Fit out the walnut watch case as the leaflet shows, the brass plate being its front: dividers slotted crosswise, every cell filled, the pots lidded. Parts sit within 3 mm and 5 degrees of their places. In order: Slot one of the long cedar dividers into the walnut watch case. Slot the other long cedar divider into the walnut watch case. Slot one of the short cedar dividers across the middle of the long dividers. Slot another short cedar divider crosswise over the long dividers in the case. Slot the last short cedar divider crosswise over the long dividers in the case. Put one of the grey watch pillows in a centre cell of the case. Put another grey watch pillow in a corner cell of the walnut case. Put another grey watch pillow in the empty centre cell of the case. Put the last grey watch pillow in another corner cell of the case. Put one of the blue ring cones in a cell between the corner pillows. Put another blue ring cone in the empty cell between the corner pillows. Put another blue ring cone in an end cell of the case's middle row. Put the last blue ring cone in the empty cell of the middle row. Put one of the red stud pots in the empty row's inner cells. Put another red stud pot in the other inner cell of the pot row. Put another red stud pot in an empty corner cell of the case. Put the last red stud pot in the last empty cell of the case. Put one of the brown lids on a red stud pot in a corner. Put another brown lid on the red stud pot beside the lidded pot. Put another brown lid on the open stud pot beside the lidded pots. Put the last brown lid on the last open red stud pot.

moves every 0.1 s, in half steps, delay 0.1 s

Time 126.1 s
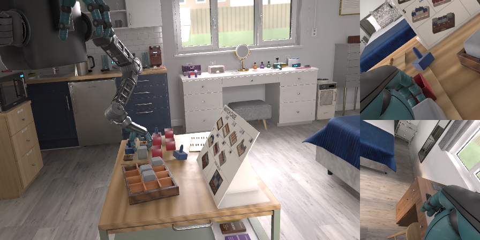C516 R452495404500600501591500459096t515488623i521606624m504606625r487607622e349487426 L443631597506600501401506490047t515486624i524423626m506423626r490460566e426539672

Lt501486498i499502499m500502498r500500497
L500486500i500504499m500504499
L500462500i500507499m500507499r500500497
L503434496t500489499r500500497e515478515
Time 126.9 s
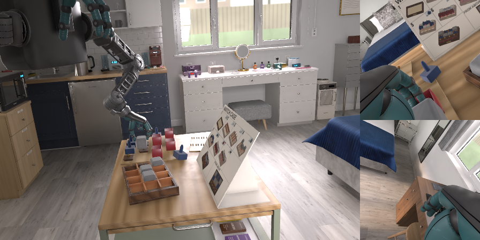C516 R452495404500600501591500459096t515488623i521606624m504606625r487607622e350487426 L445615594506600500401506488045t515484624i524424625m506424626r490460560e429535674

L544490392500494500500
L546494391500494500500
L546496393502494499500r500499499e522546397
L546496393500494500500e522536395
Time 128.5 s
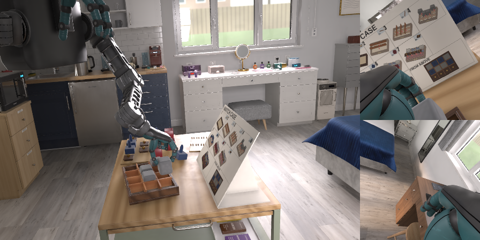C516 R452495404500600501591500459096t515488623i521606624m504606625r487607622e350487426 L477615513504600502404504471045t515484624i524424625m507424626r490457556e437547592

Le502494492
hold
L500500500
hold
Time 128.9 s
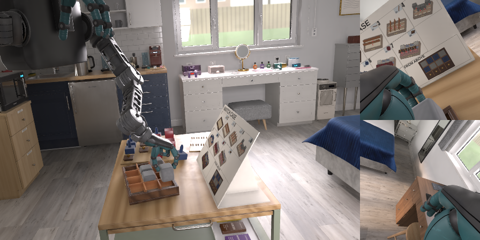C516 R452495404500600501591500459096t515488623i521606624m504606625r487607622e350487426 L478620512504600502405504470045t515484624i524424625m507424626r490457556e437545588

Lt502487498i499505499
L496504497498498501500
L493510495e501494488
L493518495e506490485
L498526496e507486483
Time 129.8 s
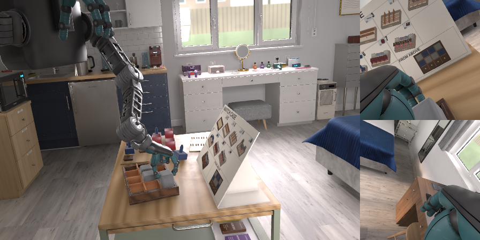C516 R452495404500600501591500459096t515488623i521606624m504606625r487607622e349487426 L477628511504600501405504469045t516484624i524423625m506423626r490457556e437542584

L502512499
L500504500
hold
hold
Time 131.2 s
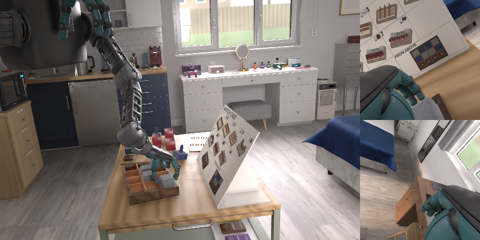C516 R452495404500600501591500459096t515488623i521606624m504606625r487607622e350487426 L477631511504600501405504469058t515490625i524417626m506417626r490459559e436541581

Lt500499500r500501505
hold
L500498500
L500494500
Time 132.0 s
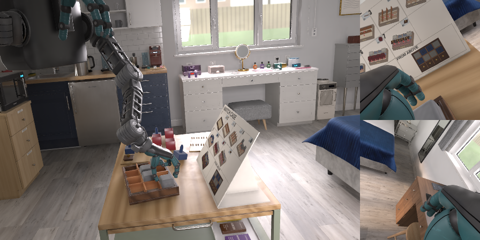C516 R452495404500600501591500459096t515488623i521606624m504606625r487607622e350487426 L477628511504600501405504469057t515489625i524417626m506417626r490460566e438541583

L498480501
hold
hold
hold
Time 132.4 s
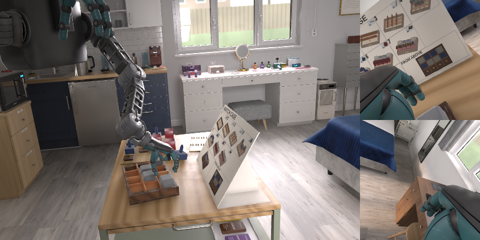C516 R452495404500600501591500459096t515488623i521606624m504606625r487607622e350487426 L477623511504600501405504469057t515489625i524417626m506417626r490460566e441541586

hold
L503482514502496504500t500489500i499511500m500512500
L506466533501494506500
L513470566500492509500t500489499i500512499m500513499e542502573
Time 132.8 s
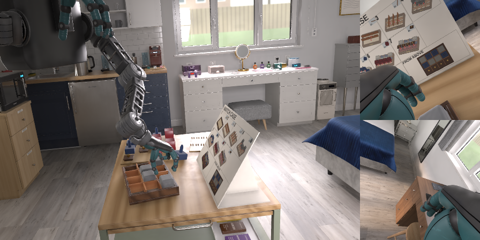C516 R452495404500600501591500459096t515488623i521606624m504606625r487607622e350487426 L477621512502600502406503467047t515485625i524422626m506422626r490460566e441541586

L517488593500492509500t500489499i500507499e542506593
L518498609500490509500t500497500i500506500m500506500e534506604
L519500610499490512500t500498500i500504500m500504500e525504605
L520500608499490512500t500498500i500504500e519498601
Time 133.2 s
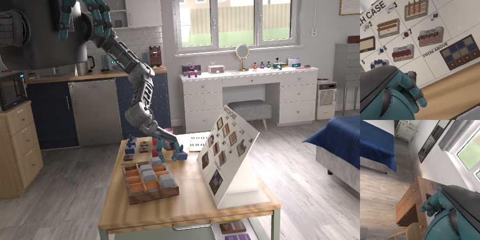C516 R452495404500600501591500459096t515488623i521606624m504606625r487607622e350487426 L481618531497600501408498462027t515474624i524432625m506433625r490460566e449542604

L521500609501490511500t500496499i500502499m500502499e515494599
L518500609500490509500t501489498i499505499m500505498r500500498e511490596
L520500608499490510500t500498500i500501500m500501500r500500501e507486596
L520500608499490512500t500493498i500504499m500504499r500500499e503482594
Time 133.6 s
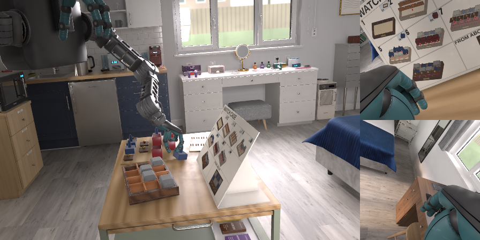C516 R452495404500600501591500459096t515488623i521606624m504606625r487607622e349487426 L484617552490600500411491456016t516468623i523437625m506437624r490460565e453541624

L521500609501490511500t499504501i501498501m500497501r500500501e499478590
L521500609501490511500m500498501e497474586
L518500609500490509500i500497501e493470583
L520500608500490509500e491466580
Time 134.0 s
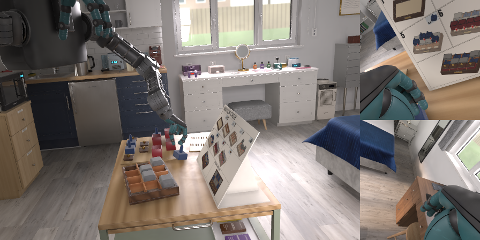C516 R452495404500600501591500459096t515488623i521606624m504606625r487607622e350487426 L488617574483599499415485450019t515470624i524436625m506436625r490460566e453537643

L519502601499492510500
L513516575500492509500
L508526544499494507500
L501522515
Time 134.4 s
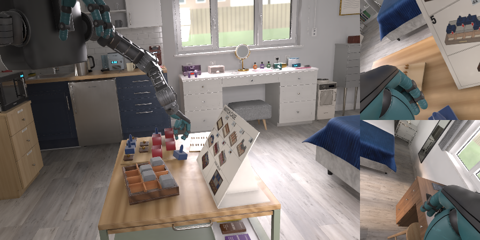C516 R452495404500600501591500459096t515488623i521606624m504606625r487607622e349487426 L492618592478597498419480445021t515471624i524435625m506435625r490460566e451531656

hold
hold
hold
L500500500
L506504494
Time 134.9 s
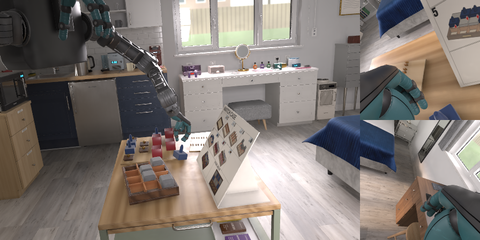C516 R452495404500600501591500459096t515488623i521606624m504606625r487607622e349487426 L492620593477597497420479444021t515471624i524435625m506435625r490460566e450531657

L515510481501500502500
L516518475
L508526482
L495534496
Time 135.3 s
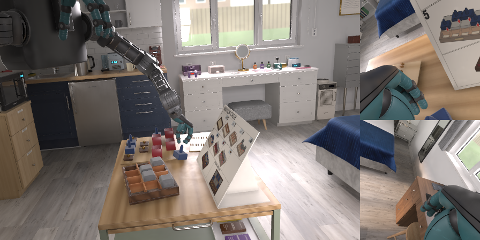C516 R452495404500600501591500459096t515488623i521606624m504606625r487607622e349487426 L494623590476597498420479444021t515471624i524435625m506435625r490460566e451533653

L491536500
L493526499500502500500
L497512499
hold
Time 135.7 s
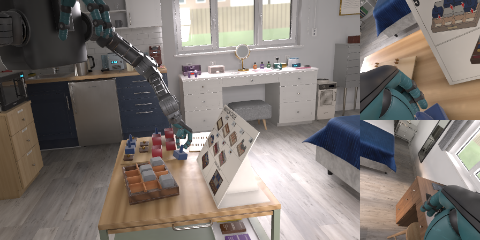C516 R452495404500600501591500459096t515488623i521606624m504606625r487607622e349487426 L493629590475597498419478445021t515471624i524435625m506435625r490460566e450536650

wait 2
L500500500t500495500i500505500m500505500
hold
Li500505500m500506500
Lt500496500i500506500m500506500
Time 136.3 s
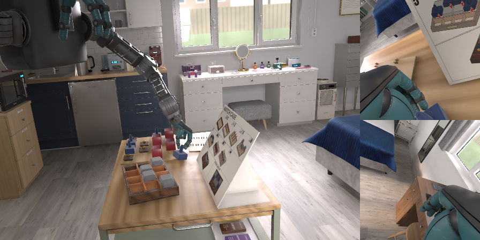C516 R452495404500600501591500459096t515488623i521606624m504606625r487607622e349487426 L493629590476597498419479445014t515468624i524438626m506439626r490460566e450536650

Lt500501500i500505500m500501500
Li500506500
Li500506500
Lt501496499i500502499m500503499
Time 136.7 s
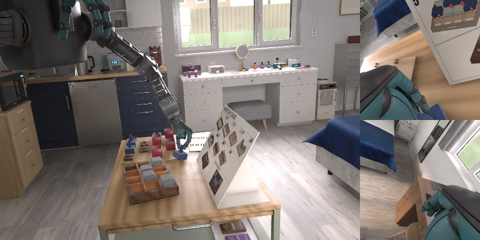C516 R452495404500600501591500459096t515488623i521606624m504606625r487607622e349487426 L493629590476597498419479445011t515469625i524444626m506441626r490460566e450536650

Lt501493499m500504499r500500498
Lr500500497
L500488500i499501499
L498466501i499503499r500500497
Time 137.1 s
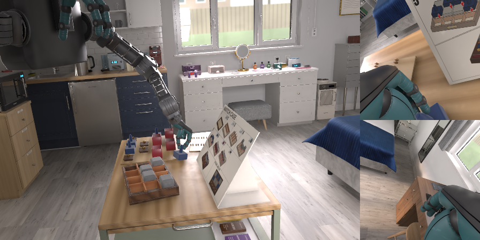C516 R452495404500600501591500459096t515488623i521606624m504606625r487607622e349487426 L493629590476597498419479445009t515467624i524444625m506442626r490460564e450536650

L496438493501502497500r500499498e512476518
L493416479503506494500m500504498e518472516
L487416455504510491500
L478436430504512491500r500500499
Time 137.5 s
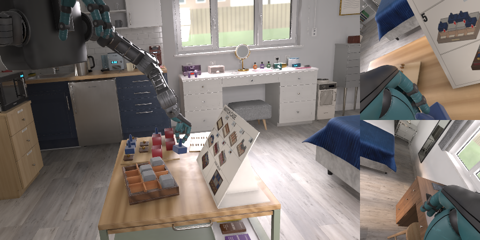C516 R452495404500600501591500459096t515488623i521606624m504606625r487607622e349487426 L492618588478598499418481446009t515467625i524444625m507442626r490459561e452532653

L471462409504512491500t500493498
L470480398504510491500t500495499i499502500
L469492396504510491500e510526413
L469496396503510494500e508522409
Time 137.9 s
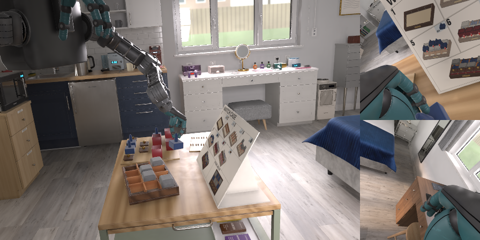C516 R452495404500600501591500459096t515488623i521606624m504606625r487607622e350487426 L487609572484599503413488452009t515467625i524444626m507442626r490459560e454535644

L470496394502510492500i500502499e503518405
L468496395502510492500e498518403
L468496395504510491500e494514401
L469496396502510492500e489510401
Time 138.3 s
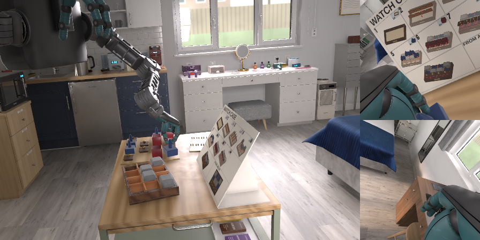C516 R452495404500600501591500459096t515488623i521606624m504606625r487607622e350487426 L481608551490599507409493458009t515468625i524445626m507442626r490459560e455539625

L471498400502508492500e483506402
L471504404502508492500e479502407
L478516426502508492500
L487528455502508495500
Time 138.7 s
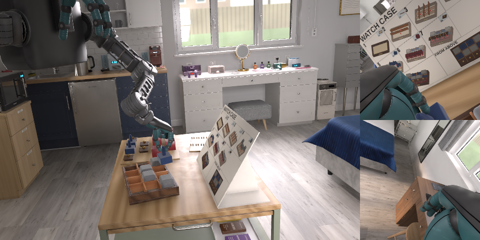C516 R452495404500600501591500459096t515488623i521606624m504606625r487607622e350487426 L475608531495599510407499464009t515468625i524444626m507442626r490459560e451540605

L495530482500506496500
hold
hold
L501500502500500500500
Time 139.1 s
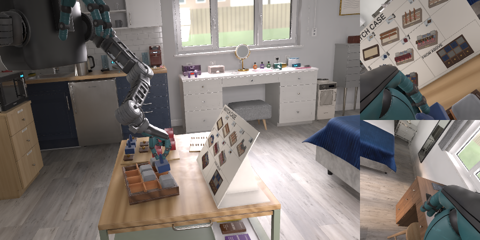C516 R452495404500600501591500459096t515488623i521606624m504606625r487607622e350487426 L473613524499599511405502467009t515468625i524444626m507442626r490459560e448541598

hold
L500504500501500502500
L505518497504502511500
L509530495506502519500
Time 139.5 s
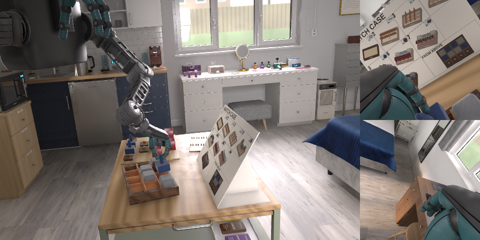C516 R452495404500600501591500459096t515488623i521606624m504606625r487607622e350487426 L473614525498599511405502468009t515468625i524444626m507442626r490459560e448541598

L509530495504502516500
L503520496
L499514498
L496510497499500498500
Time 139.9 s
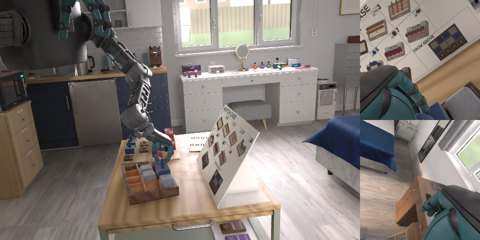C516 R452495404500600501591500459096t515488623i521606624m504606625r487607622e350487426 L474619524489598513405494469009t515468625i524444626m507442626r490459560e447541595

L494514501491500496500
L494520510484500495500
L496516514485500497500
L500506504
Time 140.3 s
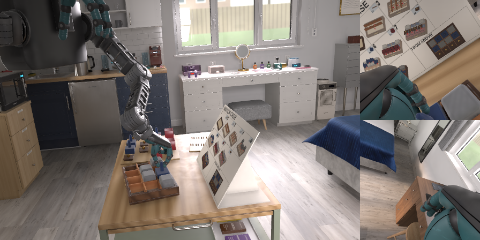C516 R452495404500600501591500459096t515488623i521606624m504606625r487607622e350487426 L473622524491599508405494469009t515468625i524445626m507442626r490459560e446543598

hold
hold
hold
L500510504
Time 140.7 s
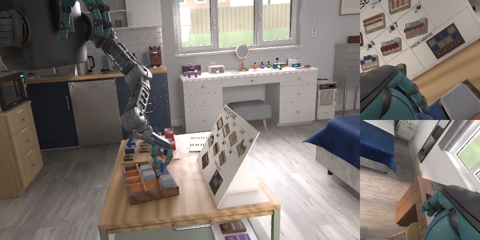C516 R452495404500600501591500459096t515488623i521606624m504606625r487607622e350487426 L473623525492600505405494469009t515468625i524445626m507442626r490459560e446543600

L500520504497500499500
L500526504
L501524502
L502516499
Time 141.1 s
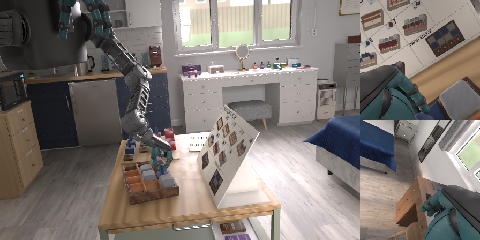C516 R452495404500600501591500459096t515488623i521606624m504606625r487607622e350487426 L473626526492600504405494469009t515468625i524445626m507442626r490459560e445544601

L500510500
hold
L500502500
hold
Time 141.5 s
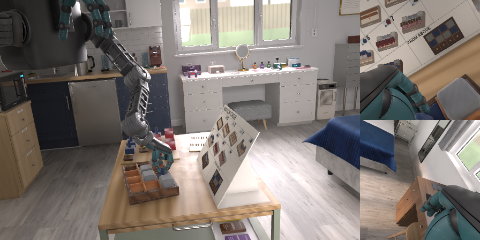C516 R452495404500600501591500459096t515488623i521606624m504606625r487607622e350487426 L473628526492600504405494469009t515467625i524444626m506442626r490459560e444545600

Lt500494498i500501500m499503499
hold
Lt500497499m500502500
Lt500500501i500500499m501500500
Lt500503501i500498500m501498500
Lt500504500i500495500m500496500
Lt500506499i500490500m500493499r500500501
Lt500503499i500492500r500501503
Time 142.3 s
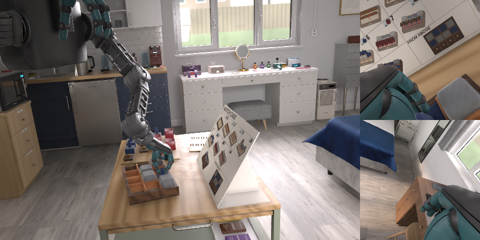C516 R452495404500600501591500459096t515488623i521606624m504606625r487607622e350487426 L473629526492600504405494469015t515471625i524442626m507439626r490459560e444545600

Lt501500500m500497500r500501504
Lr500501504
Lr500500503
Lt500499500
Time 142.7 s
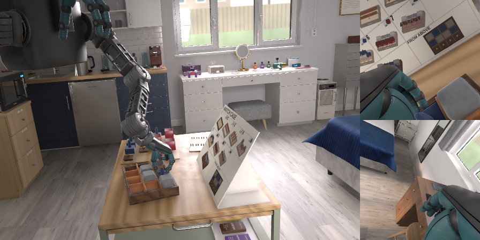C516 R452495404500600501591500459096t515488623i521606624m504606625r487607622e350487426 L473629526492600504405494469022t515472625i524435625m507435625r490460565e444545600

L500498500
L500496500
L500482500e512492505
L500460500e520486512
L497444520
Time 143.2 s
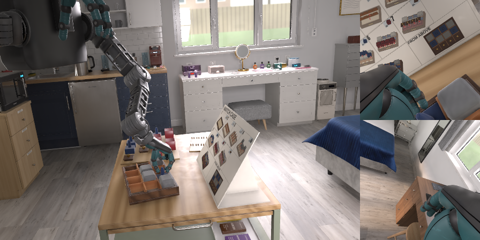C516 R452495404500600501591500459096t515488623i521606624m504606625r487607622e350487426 L473627526492600504405494469021t515471625i524435625m507435625r490460566e445544600

L491444555500504500500
L485462590
L483484612499504498500
L480498618499504498500e509490618
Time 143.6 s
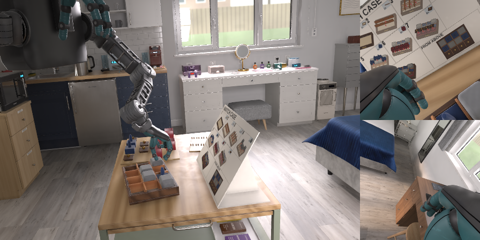C516 R452495404500600501591500459096t515488623i521606624m504606625r487607622e350487426 L472617535493600503404494471021t515471625i524435625m507435625r490460566e450543613

L479502621500506500500e507482617
L481502620e500476614
L483502619500504500500e492472611
L480502618500504500500e487466610
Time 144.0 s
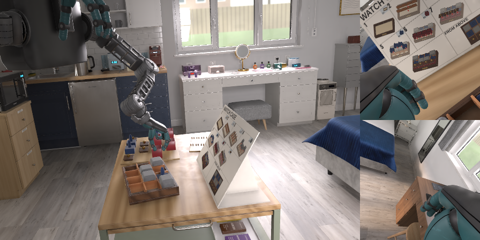C516 R452495404500600501591500459096t515488623i521606624m504606625r487607622e350487426 L469616558495600503403495474021t515471625i524435625m507435625r490460566e452540637

L480502618500504500500e485458606
L482502617500504500500e481452604
L483500619499504498500e477444599
L483500619499504498500e472440595
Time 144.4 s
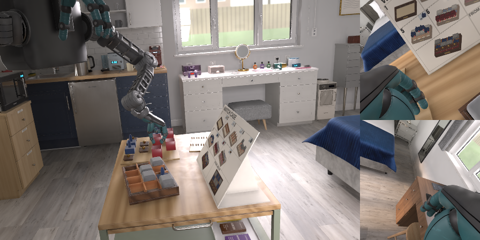C516 R452495404500600501591500459096t515488623i521606624m504606625r487607622e350487426 L465616585496600503403496478021t515471625i524435625m507435625r490460566e448529663

L480500618499504498500e469434590
L480502618498504501500e467428582
L482502617498504501500
L483500619499504498500
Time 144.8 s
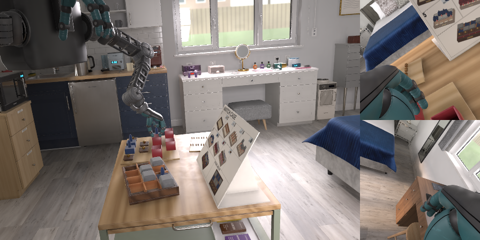C516 R452495404500600501591500459096t515488623i521606624m504606625r487607622e350487426 L461616606497600502402497481021t515471625i524435625m507435625r490460566e443519677

L482500617499504498500
L480500618
L482502617499504498500
L480502618499504498500
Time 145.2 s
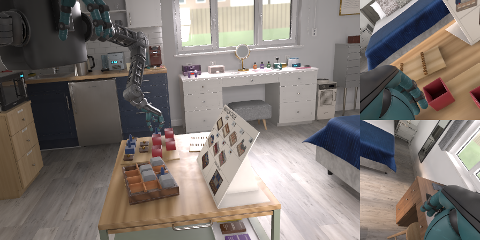C516 R452495404500600501591500459096t515488623i521606624m504606625r487607622e349487426 L458615630498600501401498484021t515471625i524435625m507435625r490460566e435503689

L481502620499504498500
L482500617
L482500617500504500500
L484508597500504500500
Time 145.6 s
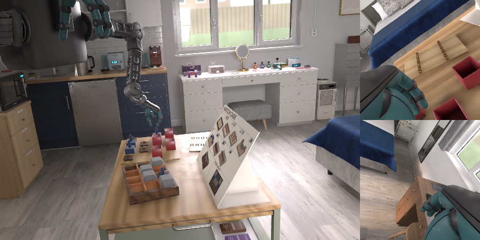C516 R452495404500600501591500459096t515488623i521606624m504606625r487607622e349487426 L455615654499600501401500487021t515471625i524435625m507435625r490460566e430489694

L491522567499504498500
L494526531
L497516511
L499504503
